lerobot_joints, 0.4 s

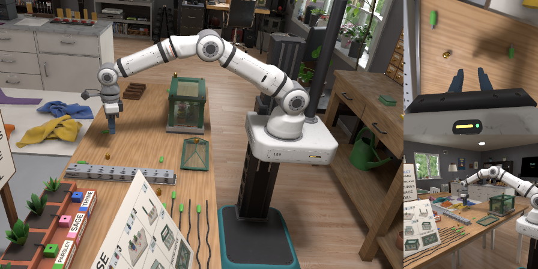R joints 84 56 58 0 65 -14, 132 -705 91, 0 -1 -100, -94 -33 0, 32. Torso joints 534. Base. Camera 1244 -425 733, -86 6 -50, 2 100 8
{"j1.pos": 84.2, "j2.pos": 56.4, "j3.pos": 58.2, "j4.pos": -0.1, "j5.pos": 65.0, "j6.pos": -13.7, "grip.pos": 29, "t1.pos": 533.8, "forward.pos": 0.0, "left.pos": 0.0, "turn_left.pos": 0.0}

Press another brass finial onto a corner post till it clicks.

{"j1.pos": 84.2, "j2.pos": 56.4, "j3.pos": 58.2, "j4.pos": -0.1, "j5.pos": 65.0, "j6.pos": -13.7, "grip.pos": 29, "t1.pos": 533.9, "forward.pos": 59.3, "left.pos": 0.1, "turn_left.pos": -0.2}
